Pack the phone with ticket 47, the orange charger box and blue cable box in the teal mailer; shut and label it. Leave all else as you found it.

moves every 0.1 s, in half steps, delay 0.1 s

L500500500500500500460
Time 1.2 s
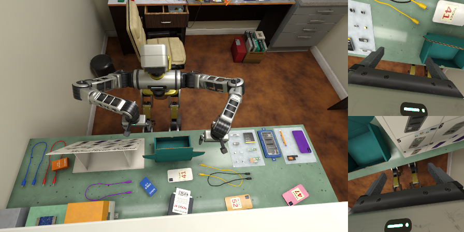C562 R455714337500600500400500500110e391670369 L555719320500600500400500499110e586678383

L478512501496498500460
L442530504488496498460
L418540505482496499478
L412540505482496501500
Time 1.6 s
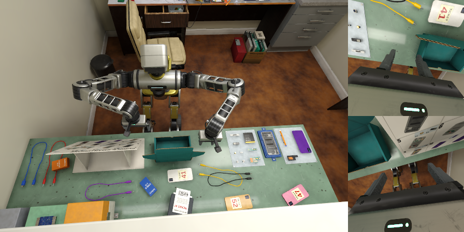C562 R455714337500600500400500500110e391670369 L544724320501600492400501497048e586678383

L422548505482494501500e488494488
L436562502482494501500e488496488
L458550502486496501500e492502488
L482522501
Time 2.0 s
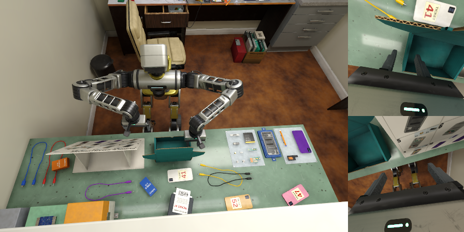C562 R455714337500600500400500500110e391670369 L530736321502598479400500493048e583677380

hold
hold
L502506500
L502532500
L502558500
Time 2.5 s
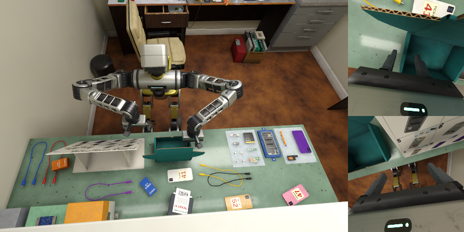C562 R455714337500600500400500500110e391670369 L530739321501598479400500493048e584679379

L502562500
L500552502500502500500
L500530502
L500510500
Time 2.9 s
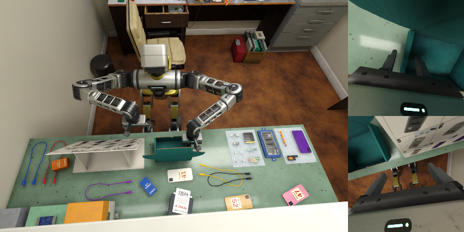C562 R455714337500600500400500500110e391670369 L530750321501598479400500494048e585683377

hold
hold
L500500500500500500461
hold
hold
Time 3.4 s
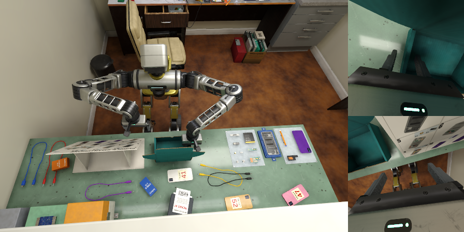C562 R455714337500600500400500500110e391670369 L530750321501598479400500494030e585683377

hold
hold
hold
L518500511500488500500
L537498521500478500500e521498527
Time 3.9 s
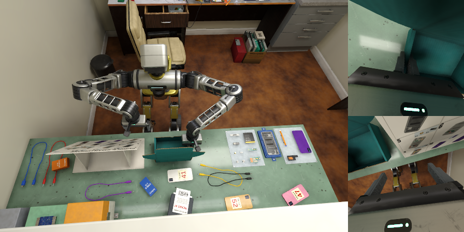C562 R455714337500600500400500500110e391670369 L530750322501598479400500493009e586683378

L545498524500474500500e523498531
L539500525502476500500
L525500515502486500500
hold
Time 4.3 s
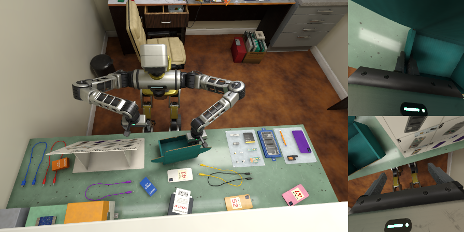C562 R455714337500600500400500500110e391670369 L540750327505598481403500474009e590684384

hold
hold
L500500500500500500540
L500500500500500500540
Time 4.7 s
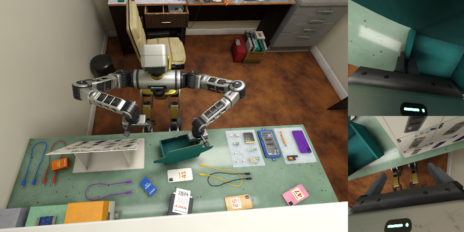C562 R455714337500600500400500500110e391670369 L540750327505598481403500474030e590684384

L500500500500500500540
L500500500500500500540
hold
hold
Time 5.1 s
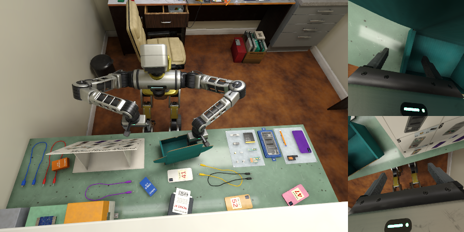C562 R455714337500600500400500500110e391670369 L540750327505598481403500474089e590684384

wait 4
L500476500
L498432498498500498500
L506406502496490496500
L524406507492476494500e499466530
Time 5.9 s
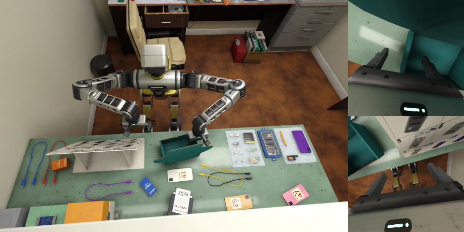C562 R455714337500600500400500500110e391670369 L540740327506598479404500473089e590680387

L542412508488464492500e501468536
L554418510486456489500e503474534
L560422508484452489500e501478530
L564426504484452489500e499478528
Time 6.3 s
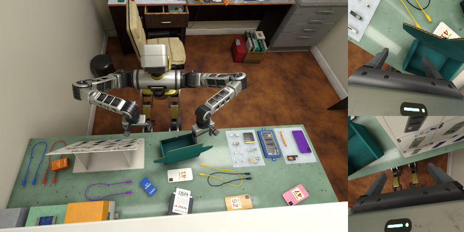C562 R455714337500600500400500500110e391670369 L550721329519594474415503447089e591674394

L562444492486452489500
L555472470486452489500
L541494466488464490500
L519500481494484494500
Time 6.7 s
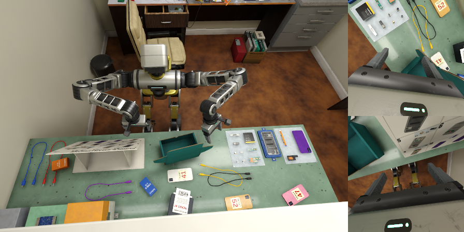C562 R455714337500600500400500500110e391670369 L562711325537589473440500420089e588671394

L504500496
hold
hold
hold
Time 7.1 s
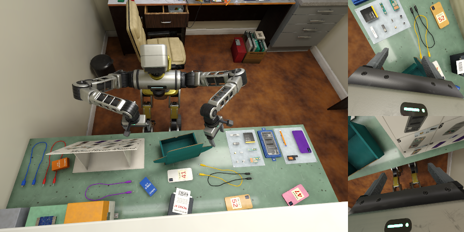C562 R455714337500600500400500500110e391670369 L564711324539588473443500418089e588670394

hold
R500492500e500492500 L500492500e500490502
R500478500e500478500 L500478500e500476502
R500464500e500464500 L500464500e500464500
R500454500e500458500 L500454500e500458500
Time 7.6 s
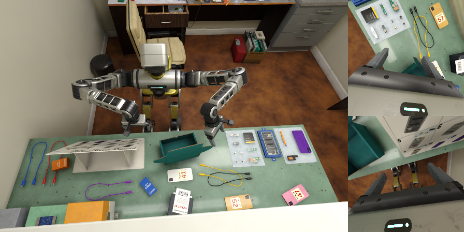C562 R455710337500600500400500500110e391666369 L564706324539588473443500418089e588666394

R500448500e502454502 L500448500e498456500
R500454500e502458502 L498454500e498458500
R500462500e500462500 L500462500e500462500
R500464500e500464498 L500464500e502462500
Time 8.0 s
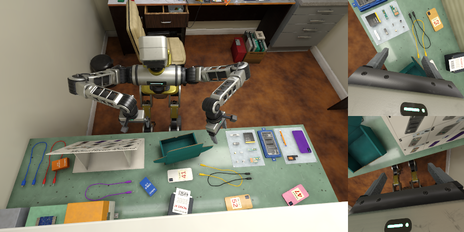C562 R455699337500600500400500500110e392656370 L564696324539588473443500418089e588656394

R500462500e500460500 L500462500e502460500
R500460500e500458500 L500460500e500460500
R500460500e500460500 L500460500e500460500
R500464500e500462500 L500464500e500460500
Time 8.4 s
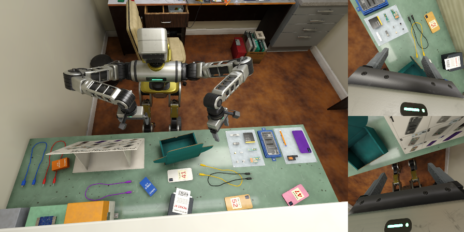C562 R455691337500600500400500500110e391647370 L564688324539588473443500418089e588647394

R500474500e498464498 L500474500e502464500
R500488500
hold
hold
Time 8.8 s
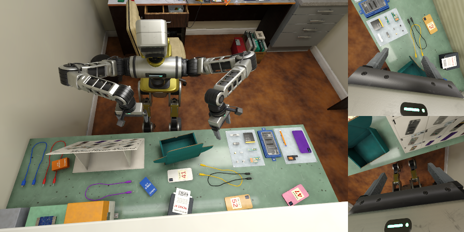C562 R455687337500600500400500500110e391643369 L564684324539588473443500418089e588643394

hold
hold
R485494473492520504500 L500498500
R472490447486542509500
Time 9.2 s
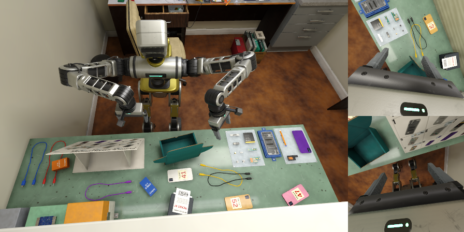C562 R455687337500600499400500502110e391643370 L564684324539588473443500418089e588643394

R466490439484548511500
R466490439482548511500
R466488439482548511500
R466488439482548511500e526484499
